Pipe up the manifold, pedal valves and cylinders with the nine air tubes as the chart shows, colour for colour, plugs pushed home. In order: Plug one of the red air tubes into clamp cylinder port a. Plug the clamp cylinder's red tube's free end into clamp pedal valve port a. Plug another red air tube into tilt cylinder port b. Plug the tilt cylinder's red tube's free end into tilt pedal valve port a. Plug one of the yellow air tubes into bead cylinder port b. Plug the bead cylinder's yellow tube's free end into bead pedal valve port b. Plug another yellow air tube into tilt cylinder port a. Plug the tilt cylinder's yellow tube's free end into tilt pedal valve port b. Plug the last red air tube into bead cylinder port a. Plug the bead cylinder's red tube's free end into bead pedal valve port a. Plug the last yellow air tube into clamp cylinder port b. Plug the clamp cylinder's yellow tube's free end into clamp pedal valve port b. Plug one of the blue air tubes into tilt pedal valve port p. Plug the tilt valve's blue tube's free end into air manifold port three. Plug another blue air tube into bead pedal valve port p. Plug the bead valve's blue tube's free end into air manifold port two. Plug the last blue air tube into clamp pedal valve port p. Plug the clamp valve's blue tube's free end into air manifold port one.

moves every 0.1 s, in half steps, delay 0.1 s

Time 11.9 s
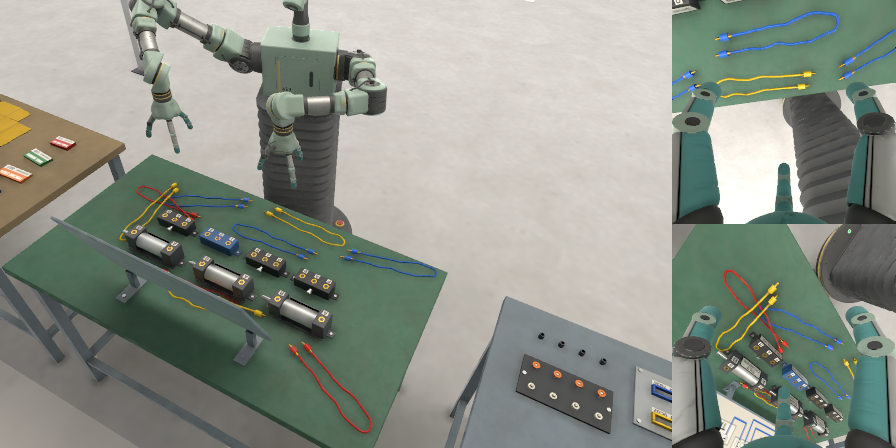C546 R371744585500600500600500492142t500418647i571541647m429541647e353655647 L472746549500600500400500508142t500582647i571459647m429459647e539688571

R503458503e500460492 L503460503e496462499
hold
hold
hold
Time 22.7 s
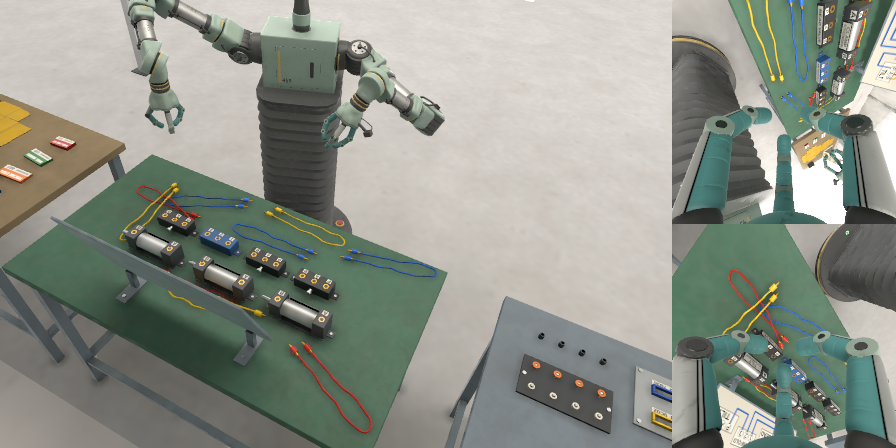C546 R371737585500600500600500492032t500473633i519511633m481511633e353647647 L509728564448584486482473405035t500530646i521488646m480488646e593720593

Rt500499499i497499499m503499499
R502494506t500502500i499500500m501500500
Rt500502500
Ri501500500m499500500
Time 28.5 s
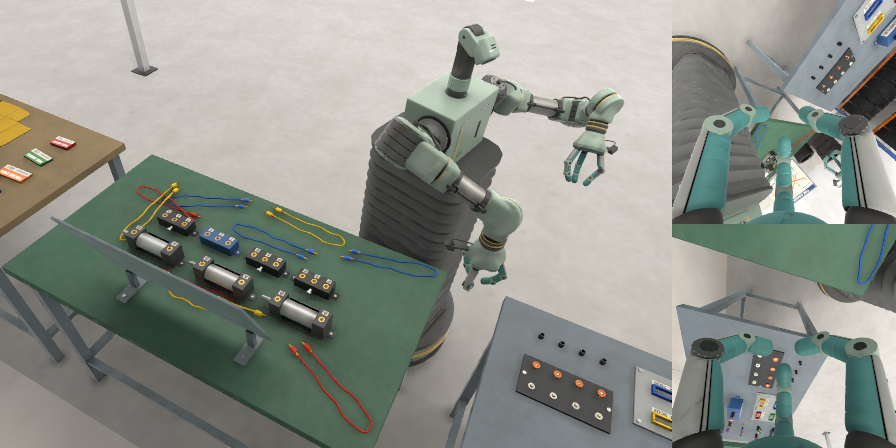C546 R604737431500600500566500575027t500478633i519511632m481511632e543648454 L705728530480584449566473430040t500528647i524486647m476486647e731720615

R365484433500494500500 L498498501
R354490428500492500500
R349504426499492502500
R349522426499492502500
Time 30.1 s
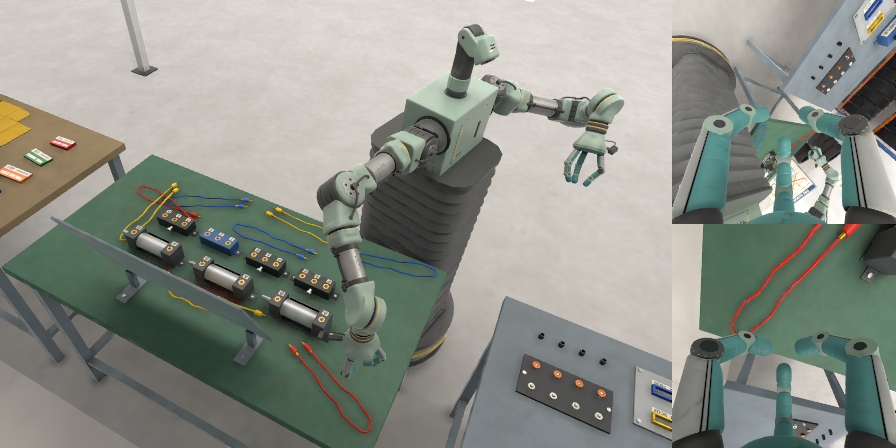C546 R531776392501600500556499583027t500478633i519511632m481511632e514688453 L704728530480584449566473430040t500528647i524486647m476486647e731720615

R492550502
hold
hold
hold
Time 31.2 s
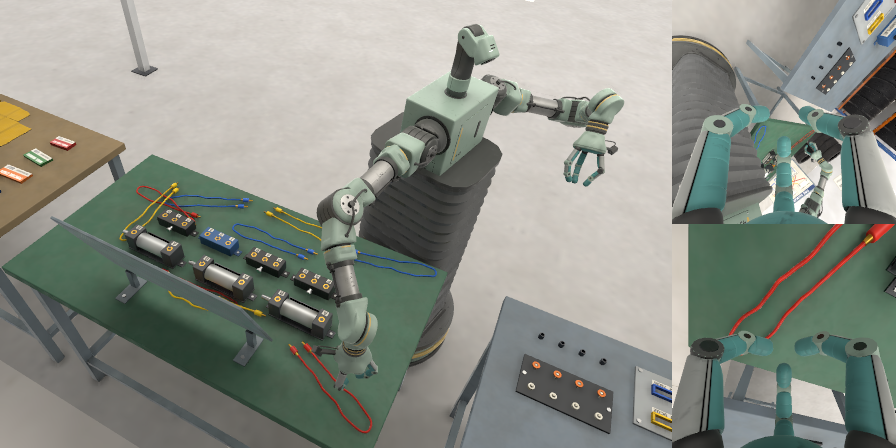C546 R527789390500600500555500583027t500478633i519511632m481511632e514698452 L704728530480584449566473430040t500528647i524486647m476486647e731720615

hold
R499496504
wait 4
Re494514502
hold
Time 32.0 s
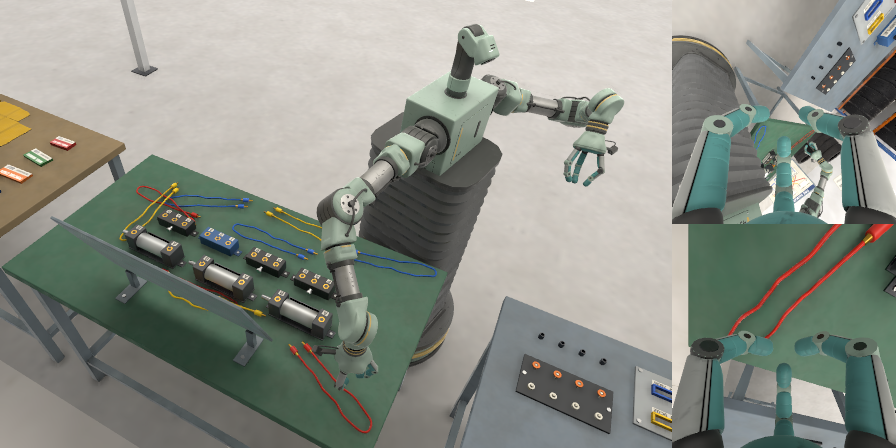C546 R527789390500600500555500583027t500478633i519511632m481511632e514697452 L704728530480584449566473430040t500528647i524486647m476486647e731720615

hold
hold
Re498516501 Le499504496
hold
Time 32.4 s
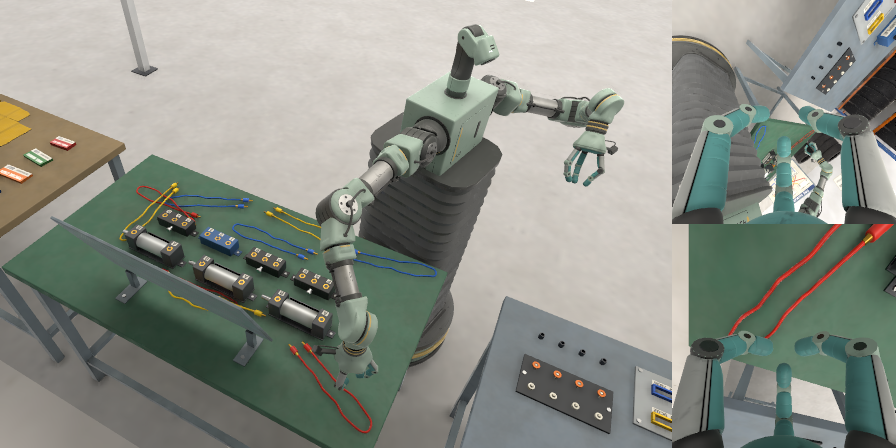C546 R527789390501600500555500583027t500478633i519511632m481511632e514699453 L704728530480584449566473430040t500528647i524486647m476486647e731720615

hold
hold
hold
hold
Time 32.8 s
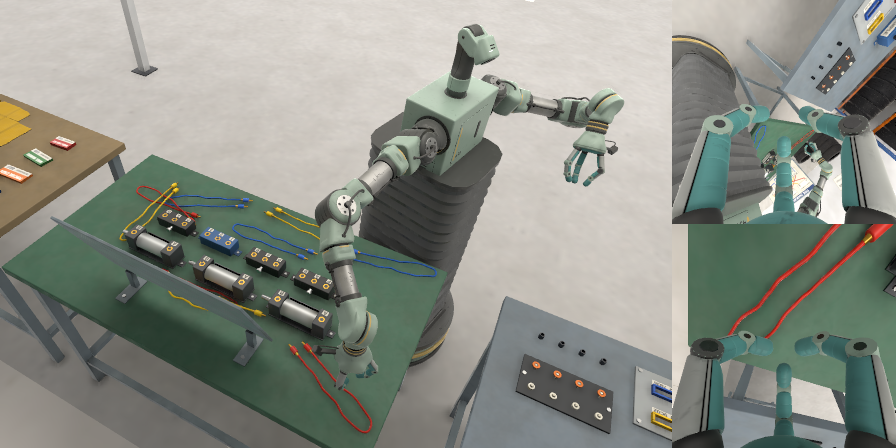C546 R527789390500600500555500583027t500478633i519511632m481511632e513700453 L704728530480584449566473430040t500528647i524486647m476486647e730720614

Re502512501
Re502512499
Re502512499
Re501510498
Re497518503 Le497502497
hold
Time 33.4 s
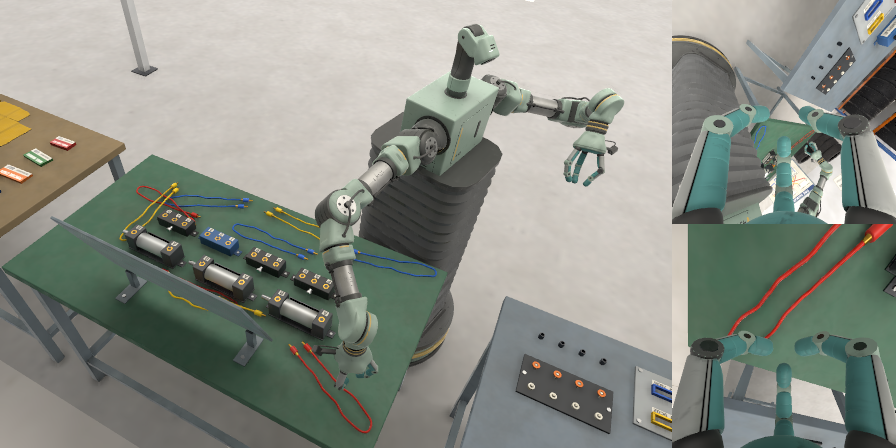C546 R527789390500600500555500583027t500478633i519511632m481511632e513700453 L704728530480584449566473430040t500528647i524486647m476486647e730720614

hold
hold
hold
hold
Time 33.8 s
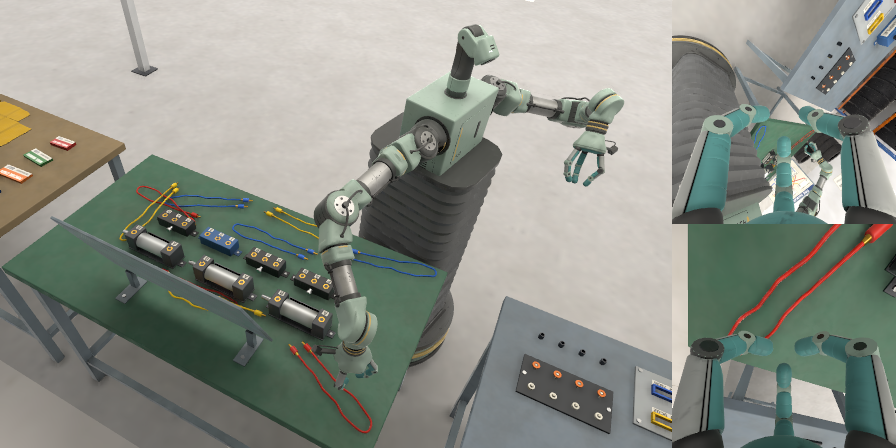C546 R527789390501600500555500583027t500478633i519511632m481511632e512701454 L704728530480584449566473430040t500528647i524486647m476486647e731720614

hold
hold
hold
R499520502500502500500
R498546501500506500500
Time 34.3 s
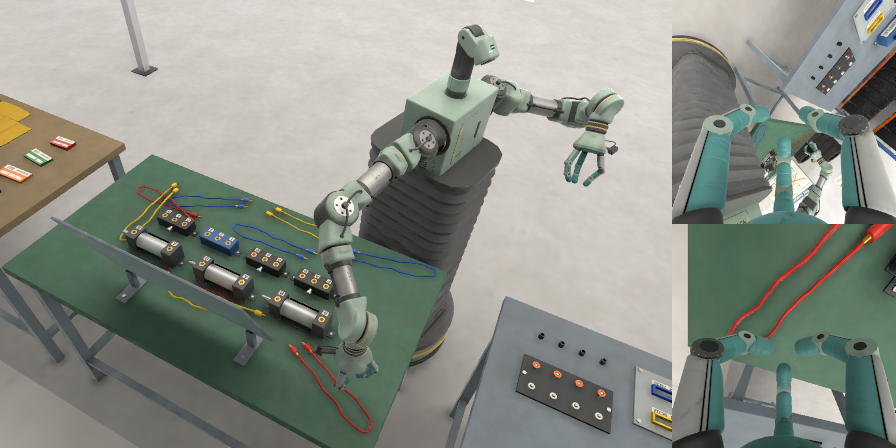C546 R527789390500600500555500583027t500478633i519511632m481511632e512702454 L704728530480584449566473430040t500528647i524486647m476486647e731720614

R498568501
R498578501500508500500
R498572501
R499566502
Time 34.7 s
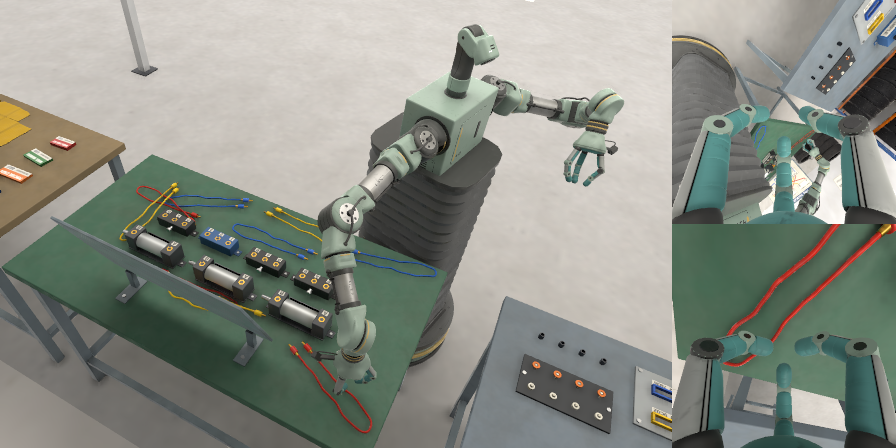C546 R527798390501600500557500582027t500478633i519511632m481511632e516705451 L704728530480584449566473430040t500528647i524486647m476486647e731720614

R499556502
R499548502
R499532502
hold
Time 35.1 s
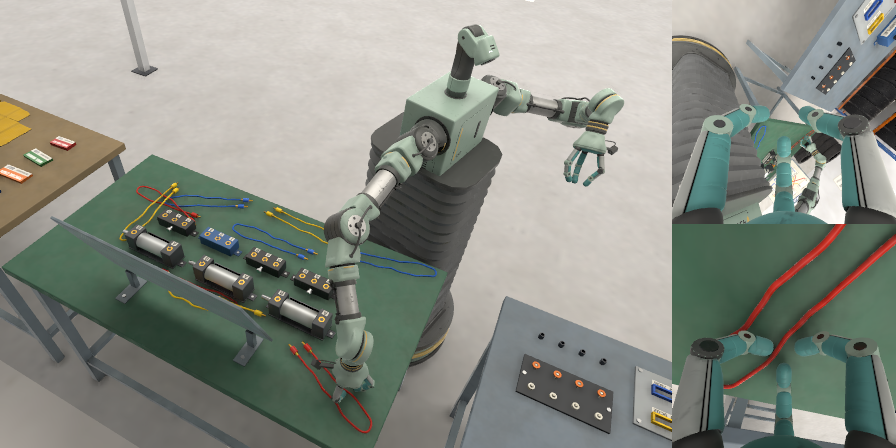C546 R527808390501600500559499581027t500478633i519511632m481511632e520711449 L704728530480584449566473430040t500528647i524486647m476486647e731720614

hold
hold
hold
R501506504t500503501i497498501m503498501
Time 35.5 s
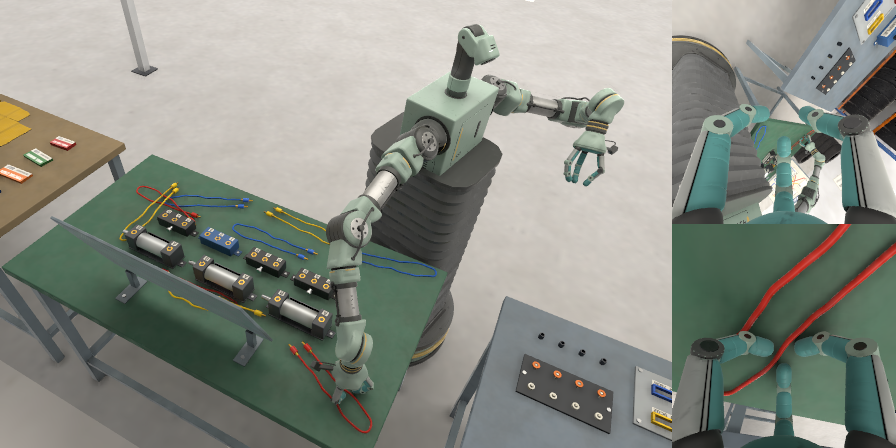C546 R527810390500600500559500581027t500479632i519511632m481511632e521712448 L705728530480584449566473430040t500528647i524486647m476486647e731720614

R501508504t500504501m504498501
R501510504i496498501
Rt500503501i496498501m504498501
Rt500503501m504498501
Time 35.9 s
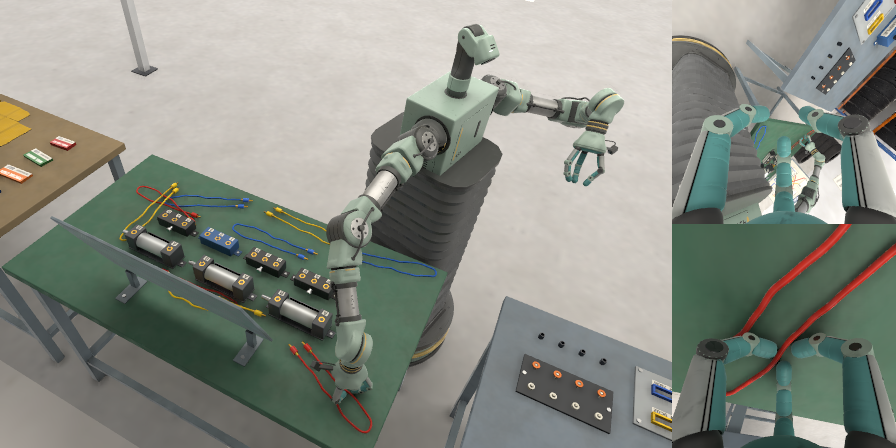C546 R526810390500600499559500581018t500483632i515509632m485509632e521712448 L705728530480584449566473430040t500528647i524486647m476486647e731720614

Rt500503501i497498501
Rt500503501i497498501m503498501
Rt500503501i497498501m503498501
Rt500503501i497498501m503498501
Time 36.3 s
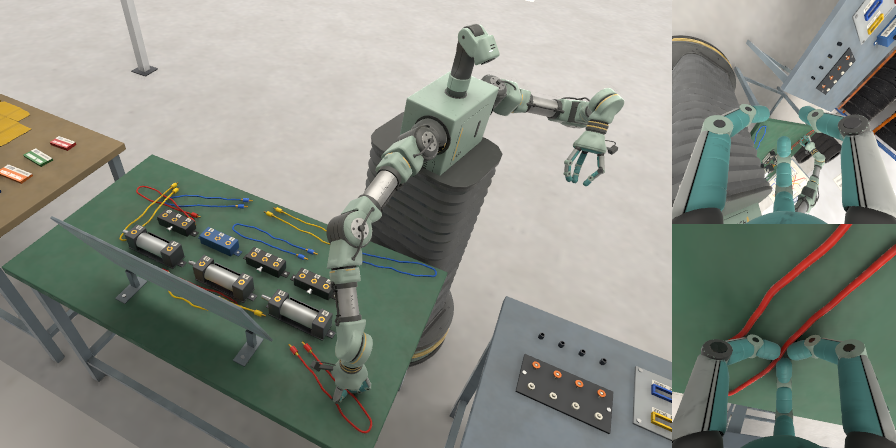C546 R526810390500600499559500581009t500487632i511506632m489506632e521713448 L705728530480584449566473430040t500528647i524486647m476486647e731720614

Rt500503501i497498501m503498501
Rt500504501i496498501m504498501
Rt500499500m502499500
Rt500501499i499499499
Rt500503498i496497497m504497497
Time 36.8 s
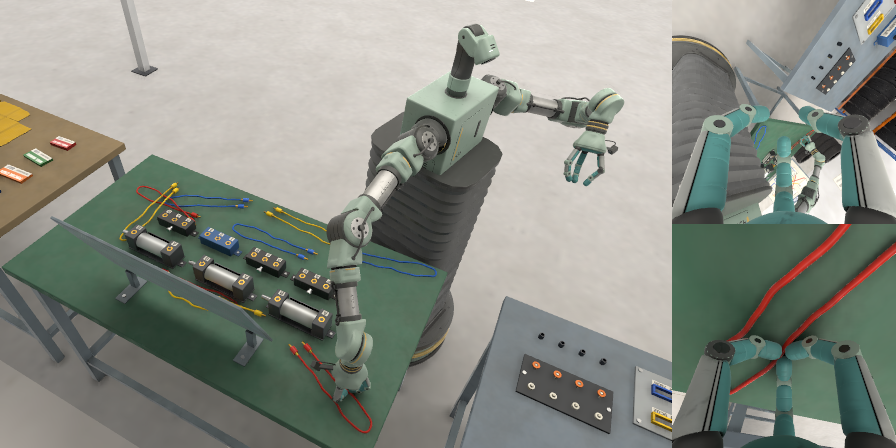C546 R526810390500600499559500581006t500488633i509505633m491506633e521713448 L705728530480584449566473430040t500528647i524486647m476486647e731720614

R501508504t500506497i494497496m506497496
R502490506t500505498
R502466508502498499500
R506432515503492497500
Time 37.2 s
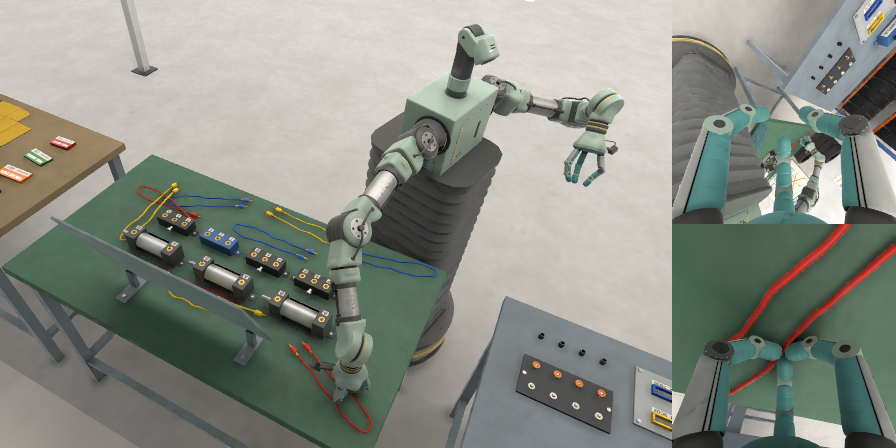C546 R526810390500600500559500581005t500488632i509505632m493505631e521712449 L705728530480584449566473430040t500528647i524486647m476486647e731720614

R508398521503488495500
R513370532506482492500
R516352537508480492500
R520342542508476490500
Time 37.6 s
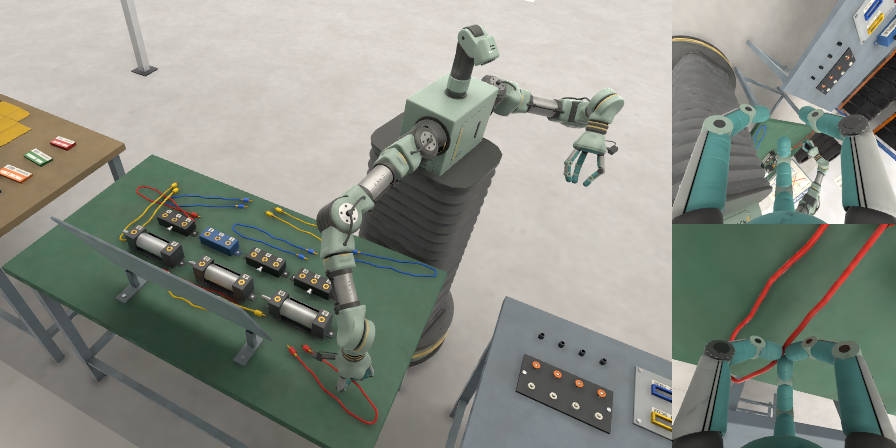C546 R528795393503600502553497585004t500489633i508505632m494505631e514704452 L704728530480584449566473430040t500528647i524486647m476486647e731720614

R524340547509474487500
R528342557509472487500
R535346565510472485500e460458544
R545354579510470485500
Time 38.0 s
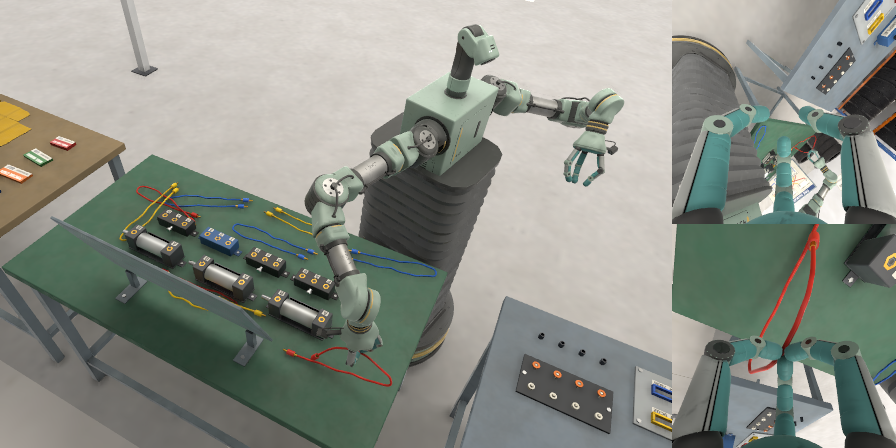C546 R532771400508599507540490591003t500489633i508505632m494505631e506694460 L704728530480584449566473430040t500528647i524486647m476486647e731720614

R554364589510468483500
R561378601510468483500
R568390610509468481500
R574402618509468481500
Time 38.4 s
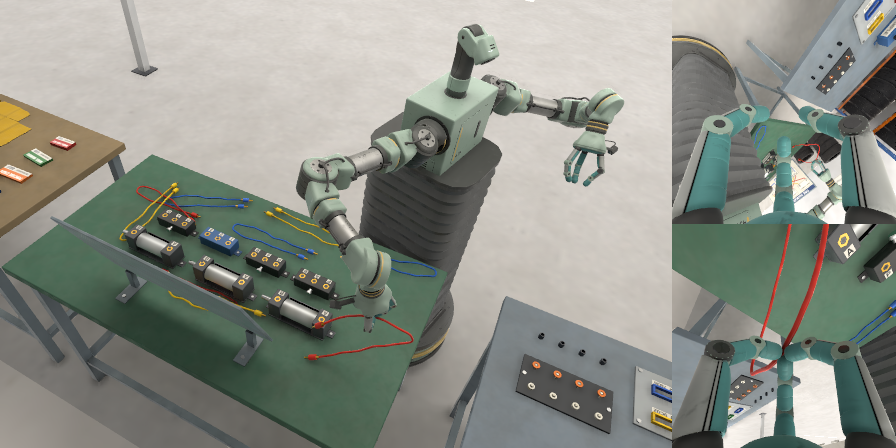C546 R541750414515598514524483596003t500489633i508505632m494505631e500687467 L704728530480584449566473430040t500528647i524486647m476486647e730720614

R580412623507466479500t500505497e477484537
R583418627507466479500m503497498e480492533
R583422627506468478500e484500525
R583422628506468478500e490506515
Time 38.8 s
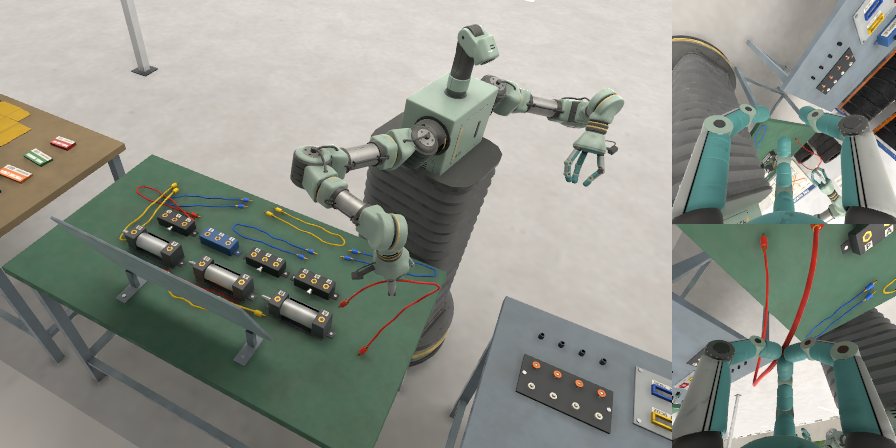C546 R551737430521596520506479597003t500488633i507505632m494505631e495684474 L704728530480584449566473430040t500528647i524486647m476486647e731720614

R583422628506468476500e492514508
R583422628506468476500e499520496
R585424626506468476500
R595426619505468474500
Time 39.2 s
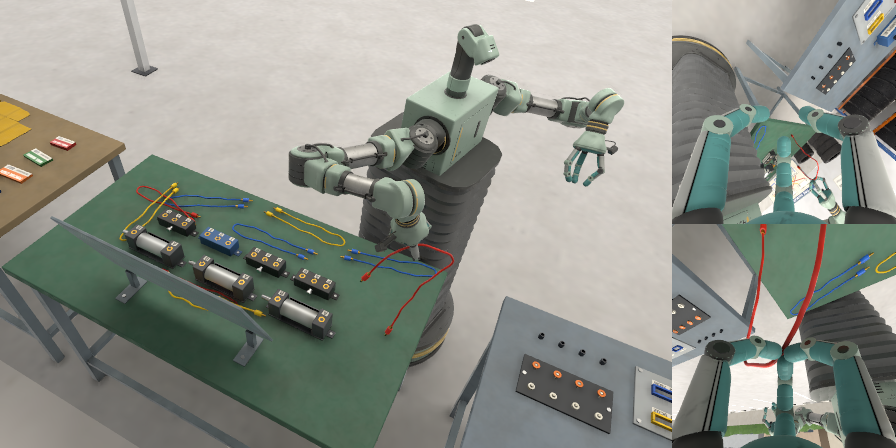C546 R566724453529592527485477596003t500488633i507505632m494505631e493685477 L704728530480584449566473430040t500528647i524486647m476486647e731720614

R607428609505468472500
R623434591504466470500
R637442568504466470500
R650452541502468470500
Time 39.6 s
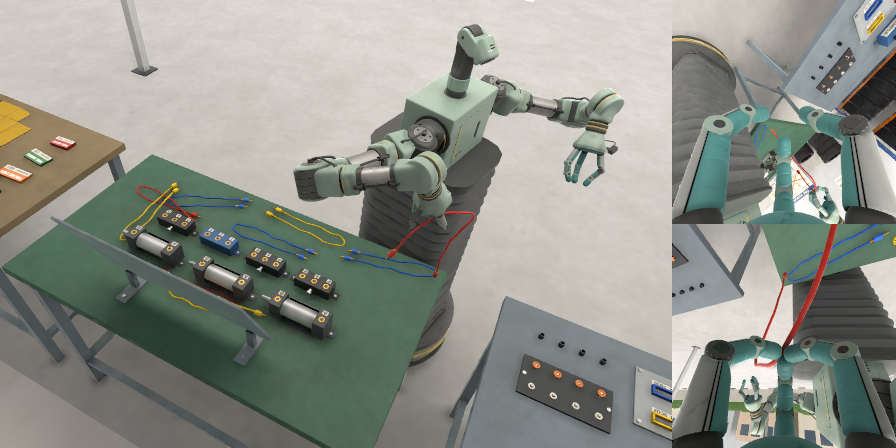C546 R583713469536587534465479591003t500488633i507505632m494505631e498690469 L704728530480584449566473430040t500528647i524486647m476486647e731720614

R661462518502470470500
R665472498500472471500e666548381
R666478485500474471500e665540398
R664482477498476471500e661532420
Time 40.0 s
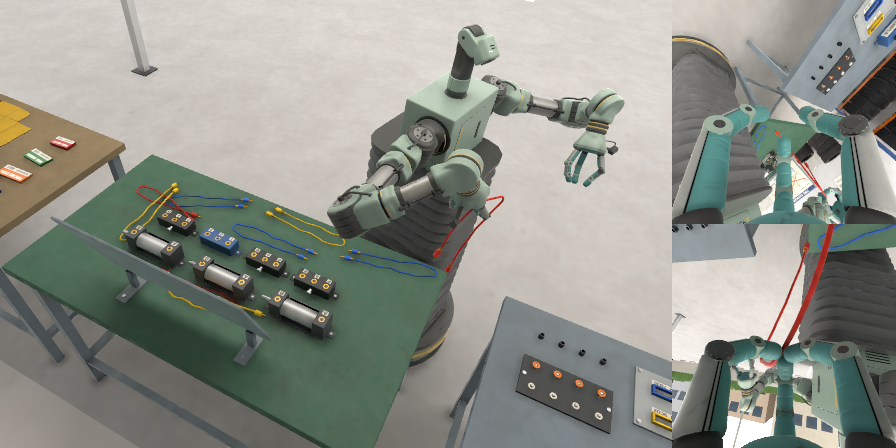C546 R605708472542581540449484585003t500489633i507505632m494505631e521697448 L705728530480584449566473430040t500528647i524486647m476486647e731720614

R661484476499476473500
R651486477497480476500
R637488477497482476500
R609490482497486480500
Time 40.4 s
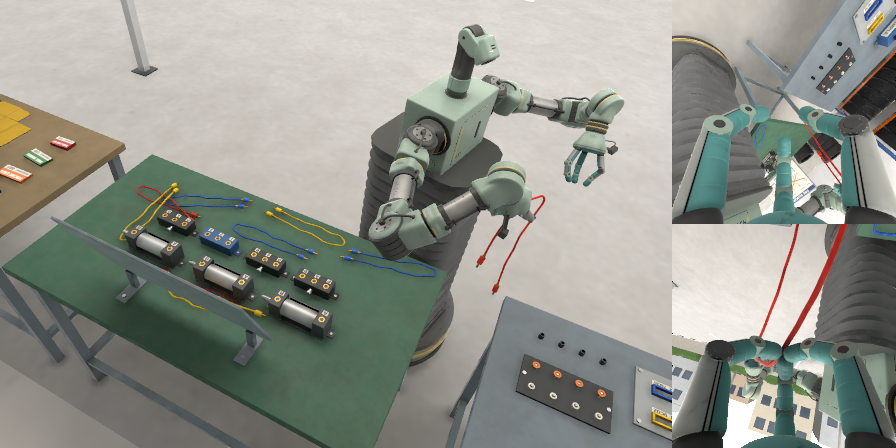C546 R633705467548574547435494576002t500489633i507505632m494505631e546702436 L705728530480584449566473430040t500528647i524486647m476486647e731720614

R581494486498490484500
R548494493
hold
hold
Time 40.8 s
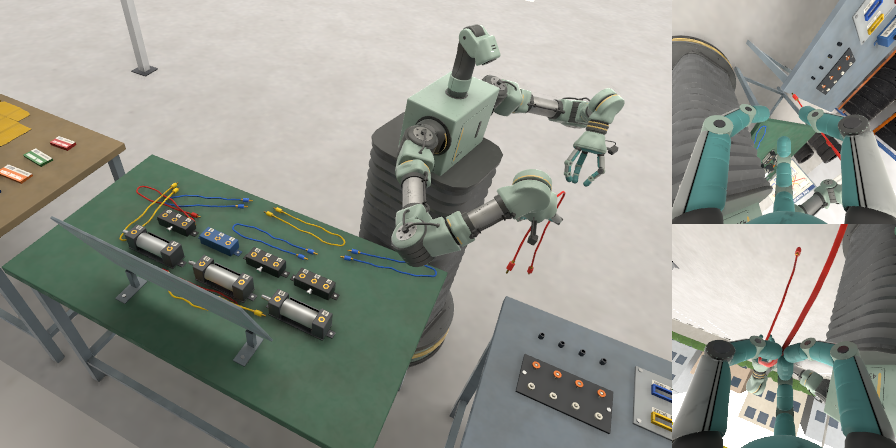C546 R646705465550571549431499572002t500489633i507505632m494505631e559704434 L705728530480584449566473430040t500528647i524486647m476486647e731720614

hold
hold
hold
hold
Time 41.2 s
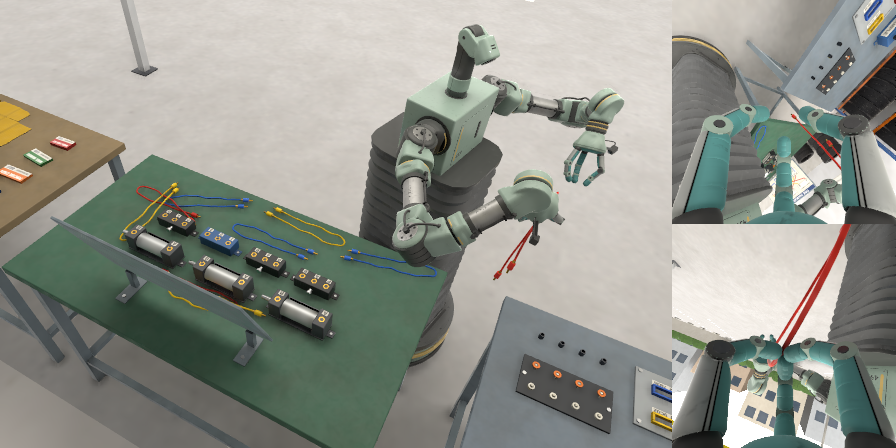C546 R647704465551571549431500572003t500489633i507505632m494505631e560704434 L705728530480584449566473430040t500528647i524486647m476486647e731720614

hold
hold
hold
hold
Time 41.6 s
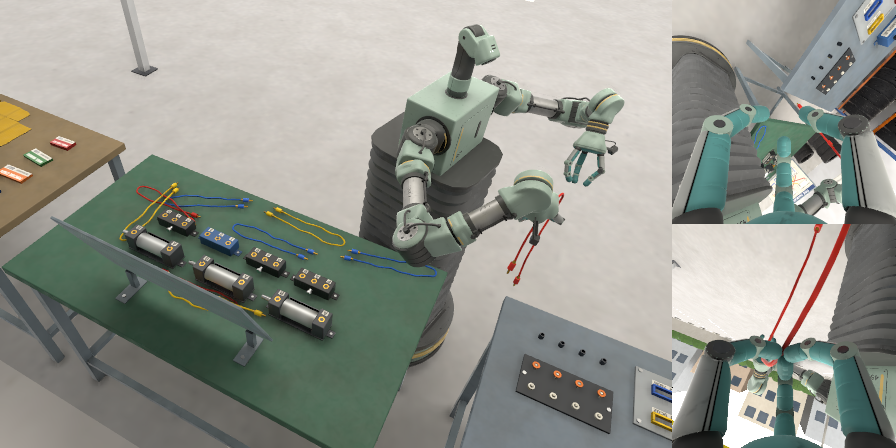C546 R647705465551571549431500572003t500489633i507505632m494505631e560704434 L705728530480584449566473430040t500528647i524486647m476486647e731720614

hold
R499498502
hold
hold
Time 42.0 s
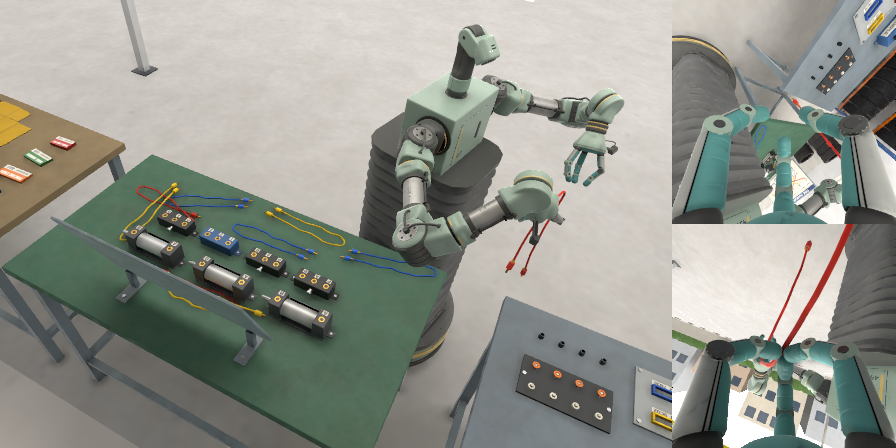C546 R647705465551571549431500572003t500489633i507505632m494505631e560704434 L705728530480584449566473430040t500528647i524486647m476486647e731720614

hold
hold
hold
hold
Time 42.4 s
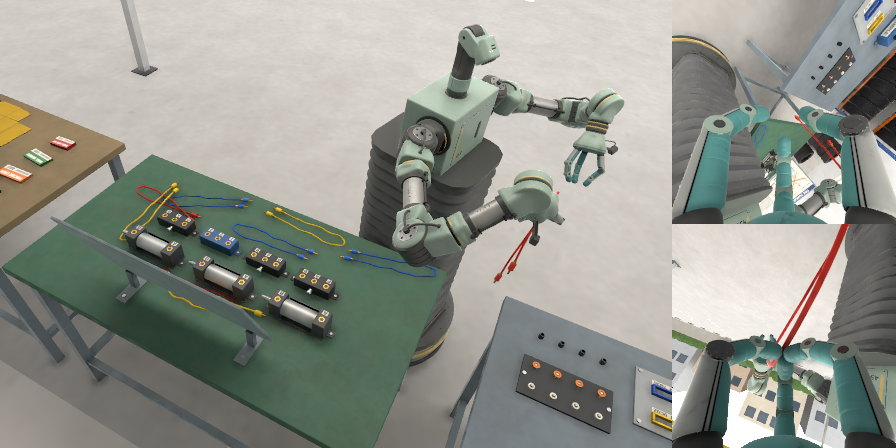C546 R647705465551571549431500572003t500489633i507505632m494505631e560704434 L705728530480584449566473430040t500528647i524486647m476486647e731720614

hold
hold
B500500499
B497501493
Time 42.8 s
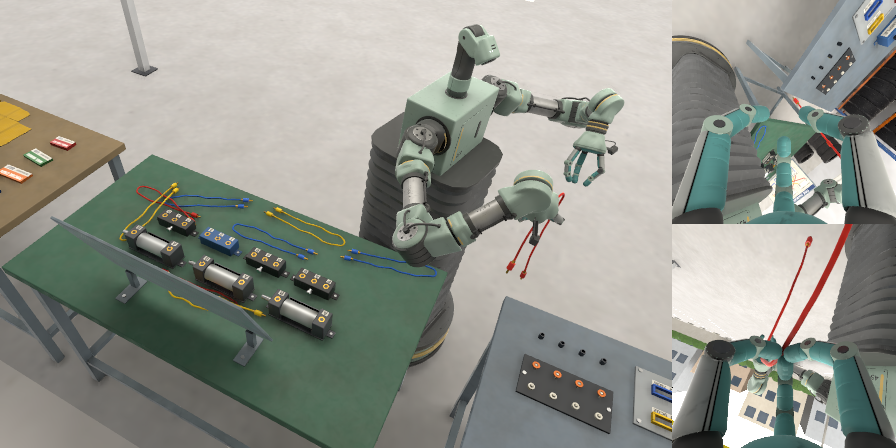C546 R647705465551571549431500572003t500489633i507505632m494505631e560704434 L705728530480584449566473430040t500528647i524486647m476486647e731720614

B493503481
B489505468
B484507456
B480508446
